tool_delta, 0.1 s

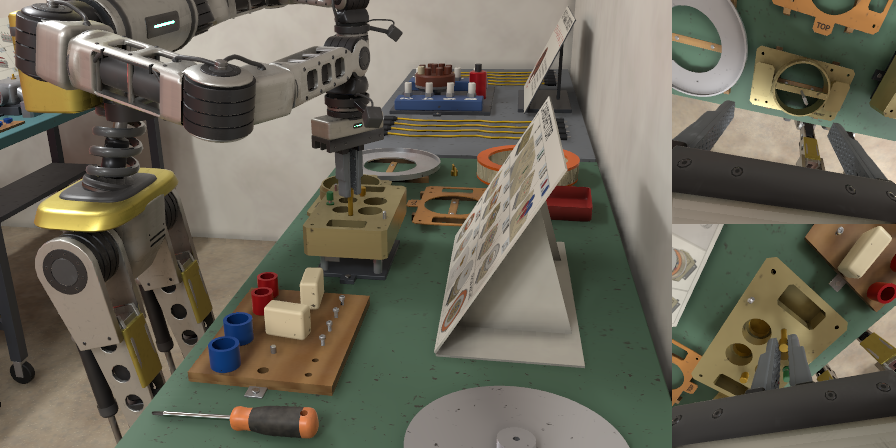R 9 383 1159, 0 100 0, -78 0 -63, 11. L 26 316 1524, 1 100 0, -22 0 -98, 110. Base. Camera 529, -1 36 93, 100 4 0

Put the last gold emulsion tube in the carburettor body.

R500500502500500500498 B500500500
